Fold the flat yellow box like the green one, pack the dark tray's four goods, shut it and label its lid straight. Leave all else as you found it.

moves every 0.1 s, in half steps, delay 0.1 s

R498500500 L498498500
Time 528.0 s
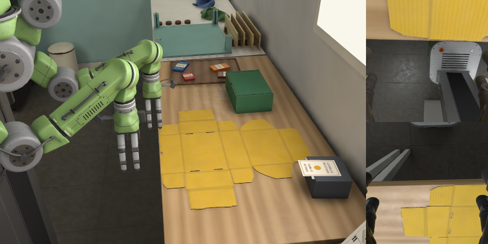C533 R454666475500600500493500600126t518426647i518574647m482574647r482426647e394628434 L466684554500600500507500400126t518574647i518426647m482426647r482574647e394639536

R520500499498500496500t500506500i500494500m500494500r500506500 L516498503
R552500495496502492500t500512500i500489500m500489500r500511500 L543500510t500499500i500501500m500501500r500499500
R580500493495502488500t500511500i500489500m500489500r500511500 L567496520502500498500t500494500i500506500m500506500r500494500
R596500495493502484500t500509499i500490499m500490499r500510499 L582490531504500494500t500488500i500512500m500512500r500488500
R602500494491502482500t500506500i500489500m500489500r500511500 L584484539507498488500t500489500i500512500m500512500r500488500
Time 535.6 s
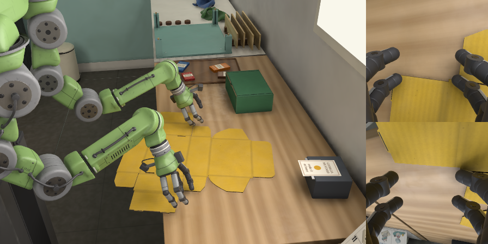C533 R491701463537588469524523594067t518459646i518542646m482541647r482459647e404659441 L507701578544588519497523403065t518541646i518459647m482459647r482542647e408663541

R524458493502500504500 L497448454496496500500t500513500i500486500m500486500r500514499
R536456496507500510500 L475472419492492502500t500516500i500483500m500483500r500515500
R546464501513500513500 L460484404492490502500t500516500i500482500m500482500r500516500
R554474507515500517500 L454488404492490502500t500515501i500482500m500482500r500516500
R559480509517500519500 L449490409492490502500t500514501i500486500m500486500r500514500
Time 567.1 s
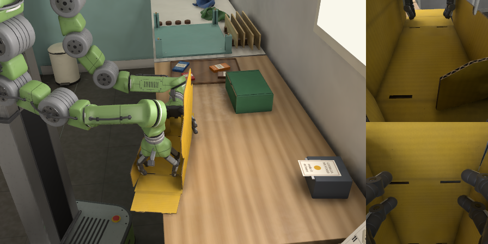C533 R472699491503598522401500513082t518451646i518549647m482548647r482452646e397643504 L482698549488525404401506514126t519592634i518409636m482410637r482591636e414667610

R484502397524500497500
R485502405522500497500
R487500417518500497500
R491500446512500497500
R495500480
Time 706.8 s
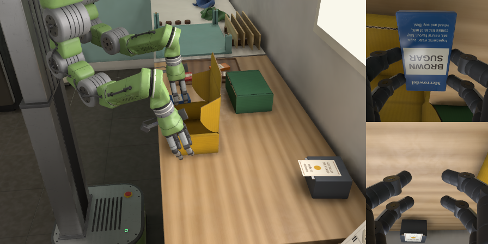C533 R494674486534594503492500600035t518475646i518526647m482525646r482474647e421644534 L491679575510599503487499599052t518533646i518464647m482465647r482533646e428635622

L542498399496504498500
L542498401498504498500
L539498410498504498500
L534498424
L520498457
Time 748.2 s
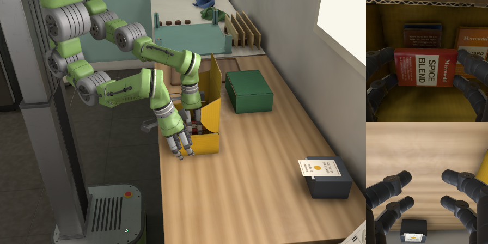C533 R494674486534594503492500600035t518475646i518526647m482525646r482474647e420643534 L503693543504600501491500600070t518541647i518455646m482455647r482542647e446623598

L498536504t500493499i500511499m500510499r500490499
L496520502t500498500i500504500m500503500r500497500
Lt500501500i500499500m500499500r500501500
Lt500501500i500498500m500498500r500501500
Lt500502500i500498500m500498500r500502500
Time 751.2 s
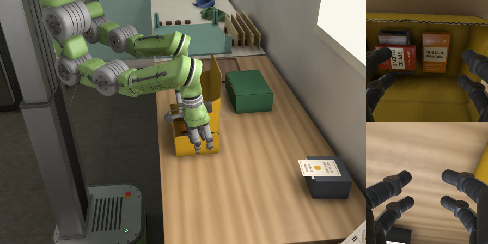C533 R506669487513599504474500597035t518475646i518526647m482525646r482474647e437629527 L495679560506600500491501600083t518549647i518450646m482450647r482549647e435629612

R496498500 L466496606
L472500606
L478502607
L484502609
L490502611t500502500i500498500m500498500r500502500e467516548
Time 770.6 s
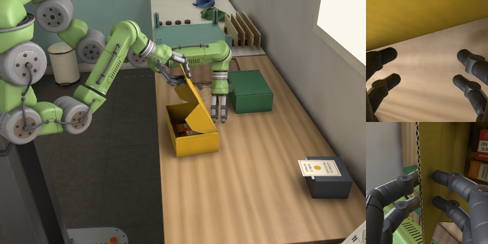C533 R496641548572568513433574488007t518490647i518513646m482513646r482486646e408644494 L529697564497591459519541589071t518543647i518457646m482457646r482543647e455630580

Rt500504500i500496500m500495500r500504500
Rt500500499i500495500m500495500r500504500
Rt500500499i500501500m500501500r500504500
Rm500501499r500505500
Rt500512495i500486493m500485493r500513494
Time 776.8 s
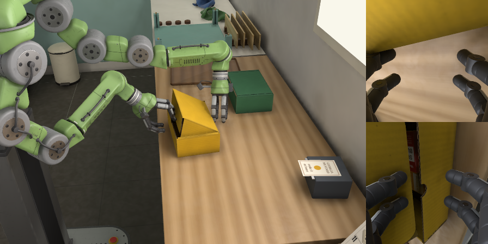C533 R478687545565575512426566487045t518469646i518530647m482530647r482468646e392658477 L529696564497591459519541589072t518543647i518455646m482457646r482543647e455630580

Rt500511498i500485496m500485496r500513497
Rt500506499i500492498m500492498r500508498 Li500500501
R498502498i500496500m500496500r500503500
Rt500498501i500501502m500502502r500499501
R496500498t500500501i500499501m500499501r500501501 Li500501500
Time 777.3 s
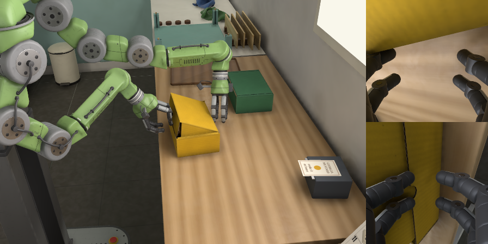C533 R476689545559580510421559486024t518478645i518518644m482518644r482476645e394657479 L529696564497591459519541589072t518543647i518455647m482457646r482543647e455630580

R488480497500500504500t500501500r500502500 Li500501499
R484456495498500506500i500498499
R504432500498500508500t500505499i500494499m500494499r500507499 Li500501499
R530416504499500512500t500506499i500493498m500493498r500507498 Li500501500
R536426506499500512500t500501502i500500502m500500502r500501502 Li500501500
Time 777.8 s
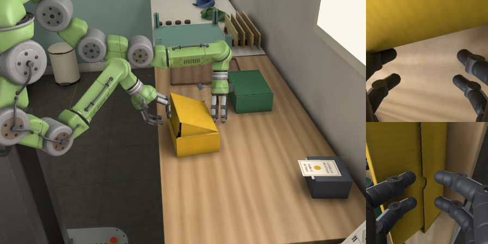C533 R476678545555583510418555486018t518481645i518515644m482515645r482480645e395654481 L529696564497591459519541589071t518543647i518456646m482457646r482543647e455630580

R520462503498500506500t500501502r500501502
Rr500501502
Rt500505498i500494498m500493498r500507498
Rt500501500i500501500m500501500r500502500
R508478500500500502500m500501500
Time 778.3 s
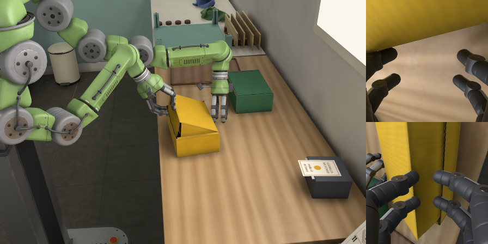C533 R480671545551586509416552485013t518485646i518513645m482513646r482485646e401649487 L529696564497591459519541589070t518543647i518457646m482457646r482543647e455630580

R522450503498502504500 L496496498t500499500i500501500m500501500r500499500
R542446506497502512500 L501476510502500500500t500493500i500507500m500507500r500493500
R559462511495500524500 L507452526t500488500i500512500m500512500r500488500
R565490510496500530500 L502440540504492500500t500488500i500512500m500512500r500488500
R559520509496500528500 L489444547510480499500t500488500i500512500m500512500r500488500
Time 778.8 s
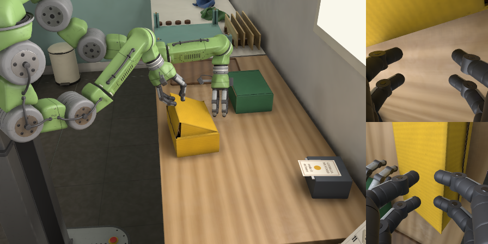C533 R491662547539592506410540484017t518484647i518517646m482516646r482484646e412641495 L530690568497592460519540590053t518534647i518465646m482465646r482535647e455628581

R534538504497500520500 L475454548514472499500t500498500i500503500m500503500r500496500
R504540498 L468464542516470499500t500490497i500515496m500515496r500485496
R486542495500500502500 L464472538516468501500t500497500i500503500m500502500r500497500
R480540495 L464472538516468501500t500495499i500506499m500506499r500493498
R484540495 L466474538516470499500t500487496i500518494m500518494r500481493
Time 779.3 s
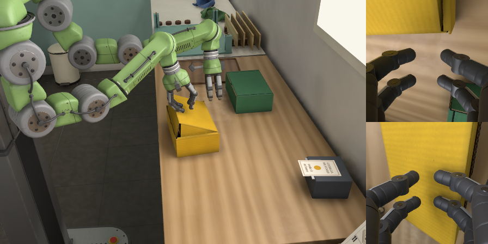C533 R495672548527596504405527484016t518484647i518516646m482516646r482484646e422638500 L524680580507596473494528596029t518523646i518478645m482478645r482522646e445630583

R486542497i500501501m500501501 L470476540514470499500t500501501i500499501m500499501r500501501
R490536497m500502501 L470476540514468501500t500504502
R492528496 L470476540516468501500
R494524496 L468474538516470501500
R494526498i500502501m500502501 L468474538516470501500
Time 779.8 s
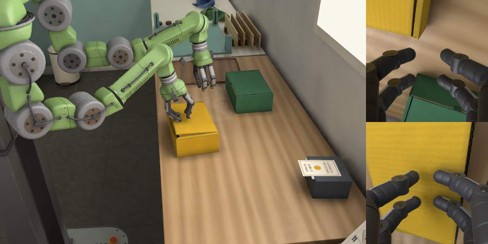C533 R493682547527596504405528484016t518484647i518516646m482515646r482484646e419643498 L516674592513599490466514593029t518523647i518478646m482477646r482522646e435631582

R496518498 L470474538516468501500
Rm500503501 L470476538516468501500
L472476536514470499500
L474480534514474499500
Ri500503501 L481486523510482501500
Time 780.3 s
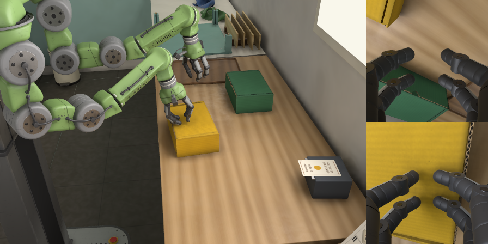C533 R492684547527596504405528484016t518484647i518515646m482515646r482484646e418645497 L509667603514599507441503580030t518524647i518477646m482477646r482523647e429631582

Rm500504501
hold
hold
Ri500504501
Rm500504501
R498492498m500504502 L496498500
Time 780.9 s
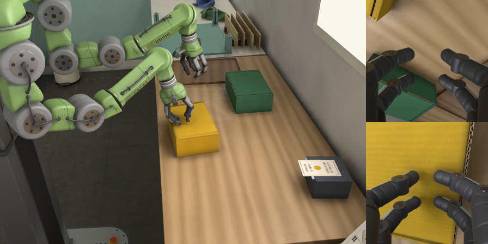C533 R493684547527596504405528484016t518484647i518516646m482516646r482484646e418645497 L507666606513599511436500577030t518524647i518477646m482477646r482523647e428630582

R494464496i500504502m500505502 L492500504500502500500
R495436488502502498500t500496500i500505501m500506501r500496500 L486502507500506500500
R504428466500506494500t500493500i500505499m500505499r500493500 L483502511500508500500
R515440441497510488500 L479502513500508500500
R526466420497512484500 L477502513500508500500
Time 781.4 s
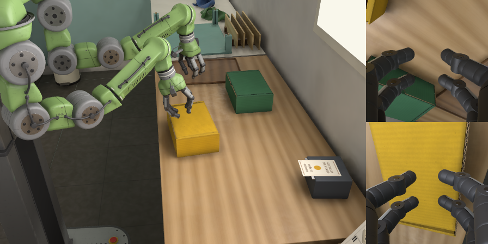C533 R493672543530595503406531487027t518479647i518522647m482523647r482479646e418641496 L505667608513599511440500580030t518524647i518477646m482477646r482523647e426631582

R531488408497514482500i500501500 L477504515500510500500
R535498404497516482500 L477506517500510500500
R534500402497516480500 L475506519500510500500
R535500404497516480500 L473506520500510500500
R533498404495516480500 L473504520500510500500
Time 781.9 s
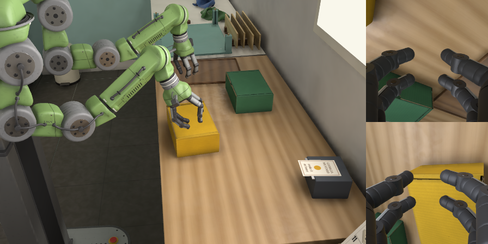C533 R503669518546589497411546498031t518477647i518524647m482524647r482477646e413645487 L499669613514599509447500585030t518524647i518477646m482477646r482523647e422634584

R533496404495516480500e484514473 L473504520500510502500
R533500404497514480500e481510475 L475504519500510502500e490512507
R535500404497516480500e487504485 L475506519500510500500e490516507
R535500404497516480500 L475506519500510500500
R535498404497516480500 L475506519500510500500
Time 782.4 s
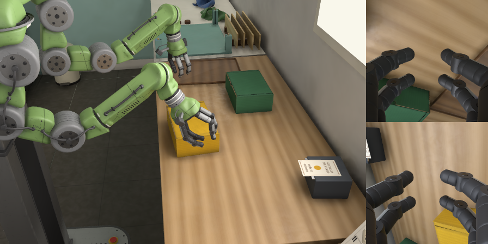C533 R513669492559579487421560509031t518477647i518524647m482524647r482477646e408649480 L492670619515599507456500590030t518524647i518477646m482477646r482523647e418637585

R533498406497516480500 L475506519500510500500
R535498406497516480500 L475504519500510500500
R535498406495516480500 L473504520500510502500
R535498404495516480500 L475504519502510502500
R535498404497516480500 L477506519502510500500
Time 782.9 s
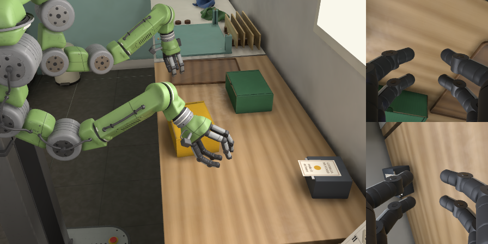C533 R523668466569568475434574517031t518477647i518524647m482524647r482477646e407653475 L486672624515599506464500593030t518524647i518477646m482477646r482523647e414639586

R535498406497516480500 L479506517500508500500
R533500408497514480500 L481502515500506500500
R531500416497514482500 L483502511500506500500
R524500433497512486500 L484502509500506500500
R512498465498506492500
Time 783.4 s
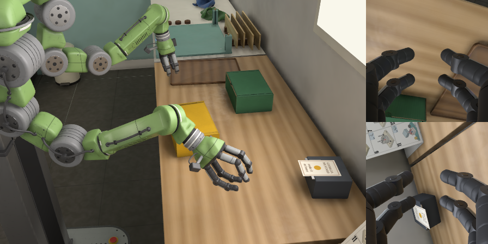C533 R532668442576555464450584523031t518477647i518524647m482524647r482477646e411656471 L481673628515599505471500596030t518524647i518477646m482477646r482523647e411641587

hold
R498498500 L498500500
hold
hold
hold
R498500500 L498498500
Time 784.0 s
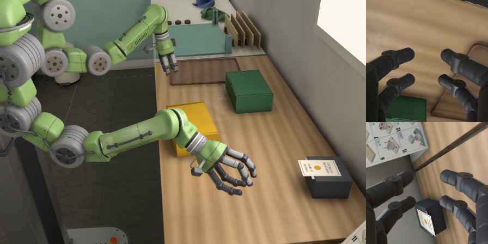C533 R533668439576553463452585523031t518477647i518524647m482524647r482477646e412656471 L481674629515599505472500596030t518524647i518477646m482477646r482523647e411641587

R498500502
hold
R498498500
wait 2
B500496506
B500486519
B500473535
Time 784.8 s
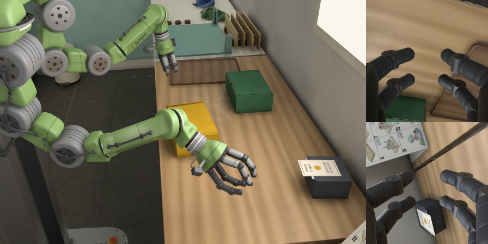C533 R534668441577553463452585522031t518477647i518524647m482524647r482477646e413656469 L479674630515599505471500596030t518524647i518477646m482477646r482523647e409641586

B501462550
B502454560
B502450567
B502449569
L500502504 B502451566
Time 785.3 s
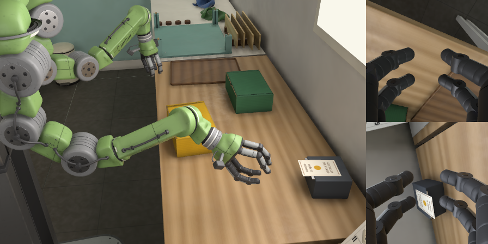C533 R548668451582553478449585514031t518477647i518524647m482524647r482477646e423656459 L460673627514599508454500589030t518524647i518477646m482477646r482523647e400641573

B502457558
B501466546
B500477531
B500489515
hold
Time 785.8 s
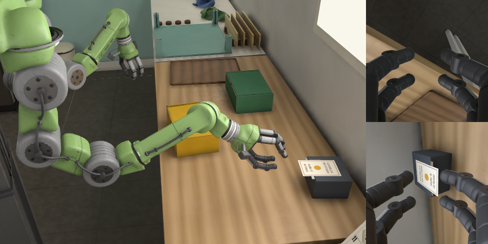C533 R561668467584553494447585504031t518477647i518524647m482524647r482477646e437656450 L440673622512599510438500578030t518524647i518477646m482477646r482523647e391641558

hold
hold
hold
hold
hold
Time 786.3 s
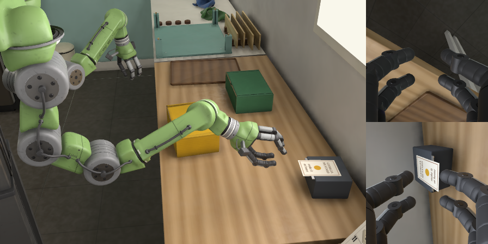C533 R561668469585553495447585503031t518477647i518524647m482524647r482477646e437656450 L439674624512599510437500578030t518524647i518477646m482477646r482523647e391641558

hold
hold
hold
R515518513
R533540524
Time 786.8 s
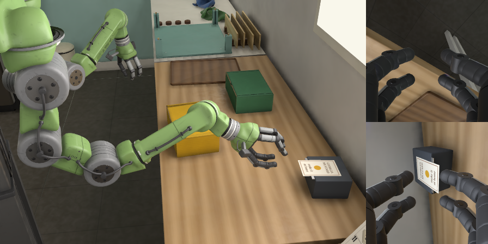C533 R561668468585553495447585503031t518477647i518524647m482524647r482477646e437656450 L439674623512599510437500578030t518524647i518477646m482477646r482523647e391641558

R548552531
R552558533
R548554529
R539544522
R533530512
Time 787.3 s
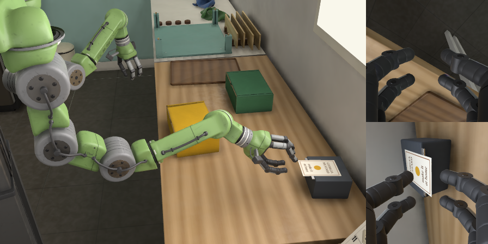C533 R573682476584553495447585503031t518477647i518524647m482524647r482477646e447656455 L439674623512599510437500578030t518524647i518477646m482477646r482523647e391641558

R530520504
R530514498
R528510496
R526506497
R524504497
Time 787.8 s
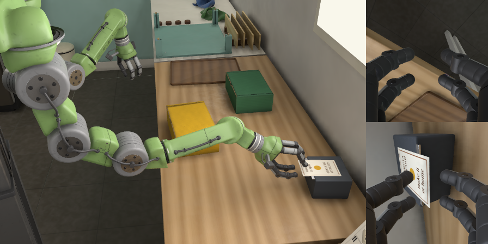C533 R582688477585553495447585503031t518477647i518524647m482524647r482477646e455654457 L439674623512599510437500578030t518524647i518477646m482477646r482523647e391641557

R514500497
hold
hold
Rt500503500i500497500m500497500r500503500
Rt500505500i500495500m500495500r500505500
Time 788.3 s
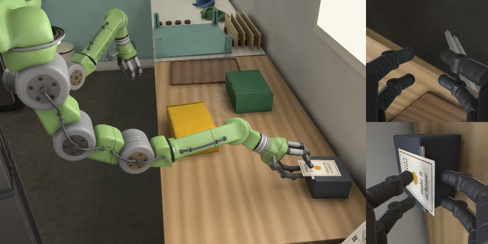C533 R586688477585553495447585503031t518477647i518524647m482524647r482477646e459653457 L439674623512599510437500578030t518524647i518477646m482477646r482523647e391641557

Rt500505500i500495500m500495500
Rt500505500i500495500m500495500r500505500
Rt500505500i500495500m500495500r500505500
Rt500505500i500495500m500495500r500505500
Rt500505500i500495500m500494500r500505500
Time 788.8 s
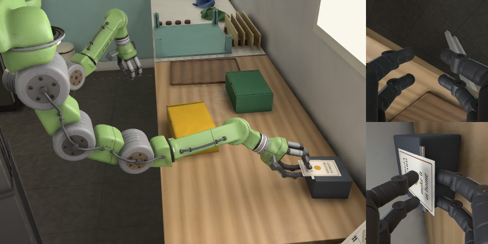C533 R586688477585553495447585503017t518484647i518517647m482517647r482483647e459653457 L439674623512599510437500578030t518524647i518477646m482477646r482523647e391641558

Rt500505500i500495500m500494500r500505500
Rt500505500i500495500m500494500r500505500
Rt500505500i500495500m500494500r500505500
Rt500505500i500495500m500494500r500505500
Rt500504500i500495500m500495500r500505500
